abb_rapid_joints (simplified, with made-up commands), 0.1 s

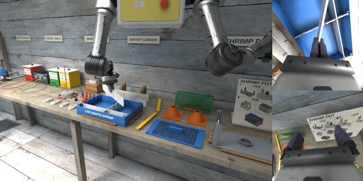R joints -41 6 70 123 71 -62 145, 132 -595 408, 76 -22 -61, -28 -96 -1, 94. L joints -28 3 13 111 18 -101 31, 167 290 161, -24 -21 -95, -66 75 0, 3. Torso joints 672. Base. Camera -882 -106 532, 93 19 -32, 20 -98 0
T_ROB_R: MoveAbsJ [-40.9,6.1,69.6,123.3,70.8,-62.3,144.9], v10, fine, tool0;
T_ROB_R: g_MoveTo 94.0;
T_ROB_L: MoveAbsJ [-27.5,3.2,12.8,111.3,18.4,-101.2,31.4], v10, fine, tool0;
T_ROB_L: g_MoveTo 3.4;
Set_torso [671.6];
Set_base [0.0,0.0,0.0];

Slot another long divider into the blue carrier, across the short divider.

T_ROB_L: MoveAbsJ [-30.7,-1.9,20.3,112.1,20.3,-97.6,37.9], v300, fine, tool0;
T_ROB_L: g_MoveTo 0.4;
